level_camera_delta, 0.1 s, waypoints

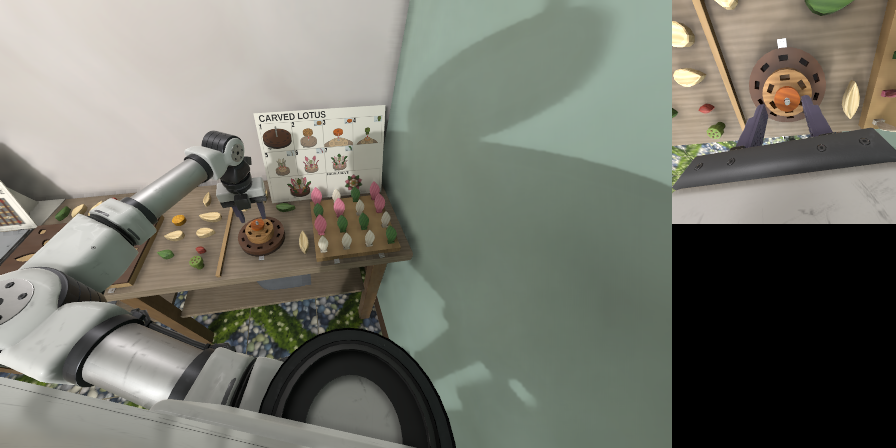R -243 481 445, -2 100 5, 97 1 25, 48. Base. Camera 1387, 0 76 65, 100 0 0

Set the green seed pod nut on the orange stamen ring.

R452493469499414498497 B500501500
